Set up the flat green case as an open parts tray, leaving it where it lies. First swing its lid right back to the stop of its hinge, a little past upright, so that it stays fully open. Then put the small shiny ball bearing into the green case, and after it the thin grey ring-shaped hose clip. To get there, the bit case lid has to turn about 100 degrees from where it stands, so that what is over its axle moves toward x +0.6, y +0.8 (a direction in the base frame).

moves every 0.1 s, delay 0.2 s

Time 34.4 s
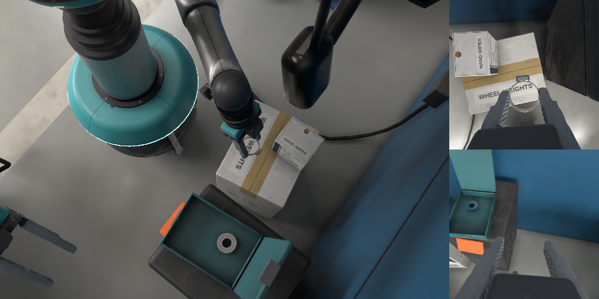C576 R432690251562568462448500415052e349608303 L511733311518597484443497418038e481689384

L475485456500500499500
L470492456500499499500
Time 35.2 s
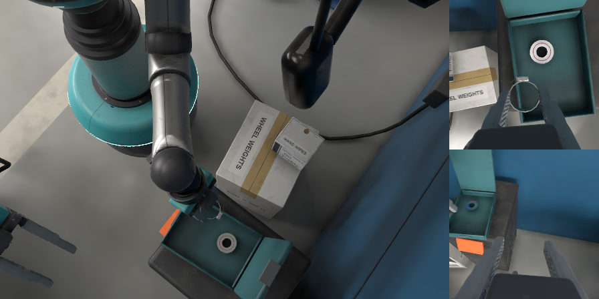C576 R432690251562568462448500415052e349608303 L486725274521597486444500417038e471684349

L496531493e508500498
L500526500e504502503
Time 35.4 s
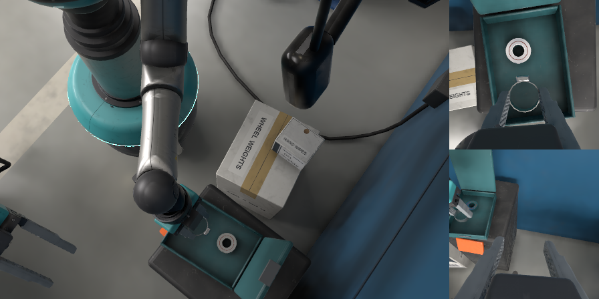C576 R432690251562568462448500415052e349608303 L482731268522597486443501418038e472682345

L500517502e502502503
L500508501
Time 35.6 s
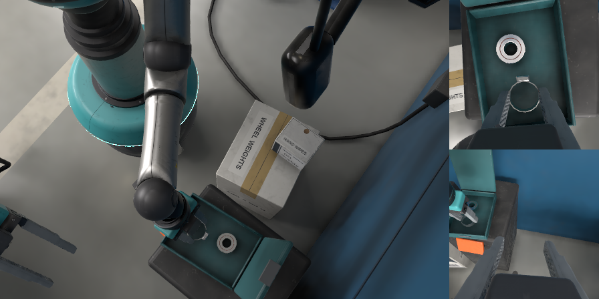C576 R432690251562568462448500415052e349608303 L482737268521597485443500418038e473683345

L500503501
hold
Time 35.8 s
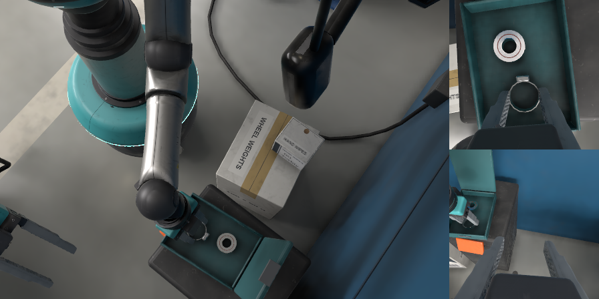C576 R432690251562568462448500415052e349608303 L482739268521597485443500418038e473683345

hold
L500501501500499500514
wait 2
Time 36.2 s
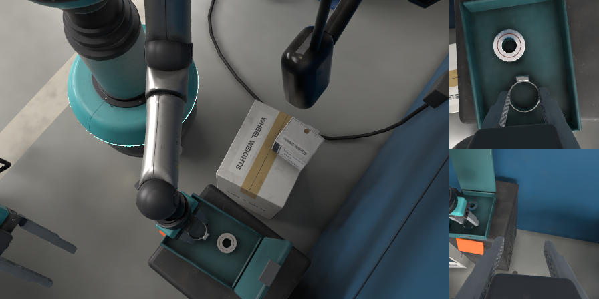C576 R432690251562568462448500415052e349608303 L482739268521597485443499418038e473683346

hold
L500494499
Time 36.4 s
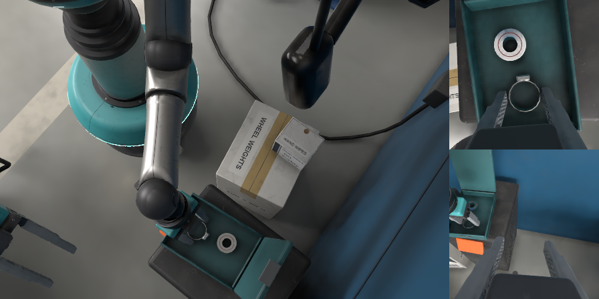C576 R432690251562568462448500415052e349608303 L482739269521597485444500417052e473683346

L500485499
L500474500
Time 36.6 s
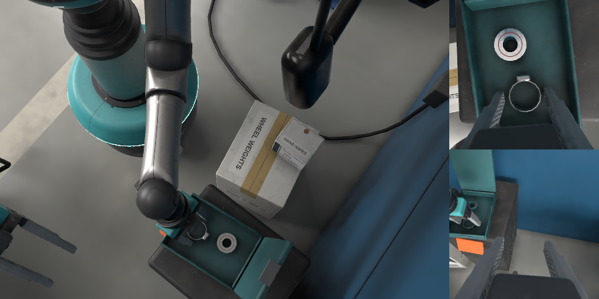C576 R432690251562568462448500415052e349608303 L482739269521597485444500417052e473683346

L501464501
L502458503497501499528
